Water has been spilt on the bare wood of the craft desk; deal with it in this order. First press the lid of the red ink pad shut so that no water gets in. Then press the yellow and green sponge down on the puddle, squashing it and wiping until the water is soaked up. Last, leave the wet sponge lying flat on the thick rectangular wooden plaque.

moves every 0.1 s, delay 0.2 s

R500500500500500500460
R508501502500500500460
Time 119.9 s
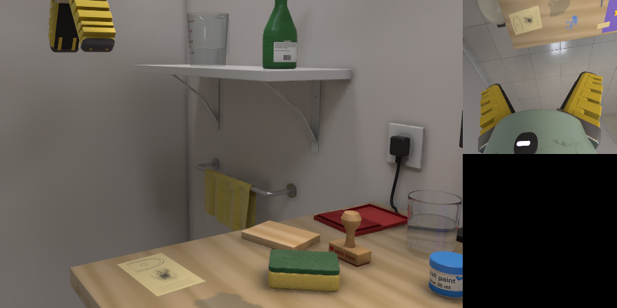C511 R458499401499600500554501416087e450452439

R519503504500500500460
R535506509501501499500
R546508514502503497460
R552510519503505495460e519511503
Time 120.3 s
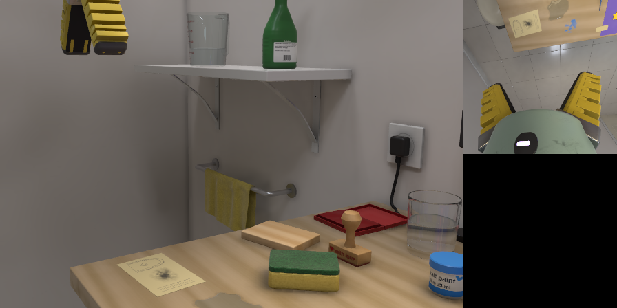C511 R463500402499600500553501415083e451452440

R552510522504508493460e514514503
R551510525504510492460
R550510527504510491460
R549510529504510490460
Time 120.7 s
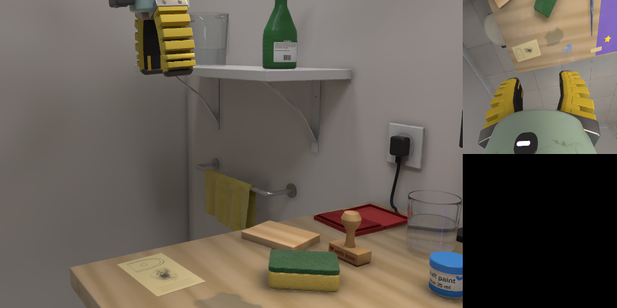C511 R484504410507600504546501411052e459456441

R549510530504510490461
R548510532504511490500
R547510533503510490500
R546510534502510489500
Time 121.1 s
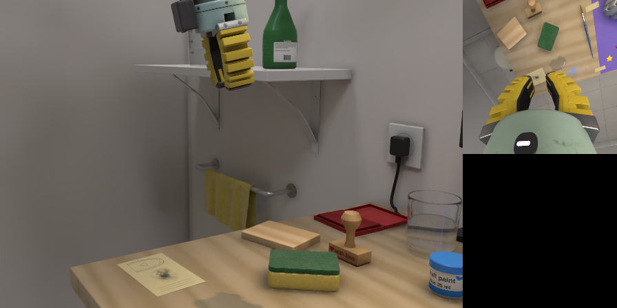C511 R501507420519598507534500406022e464461445

R546510535502510489500
R544510536502511489500
R544509537502511489500
R544509536501511489500
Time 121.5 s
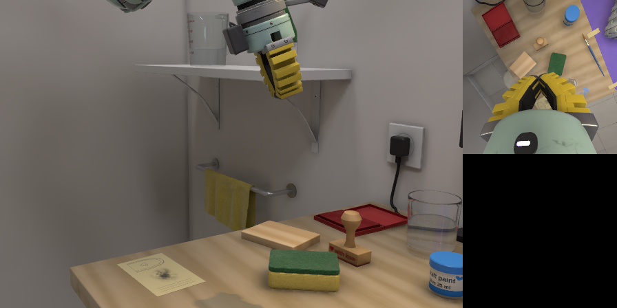C511 R523512436535594507519500402000e469468451

R543510538501510489500
R542510538500510489500
R542509539499510489500
R542509540499510489500
